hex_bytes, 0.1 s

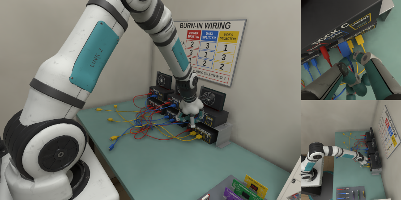R 235 388 753, 32 89 33, -66 46 -59, 39, tips 0 28 100, 8 -2 147, 16 22 108, -16 22 108, -8 -3 147. Base. Camera 1305, 2 36 93, 100 -6 0

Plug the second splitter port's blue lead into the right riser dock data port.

8037EC80A800800800C1D800800800800800800800800800800800800800800800800800800
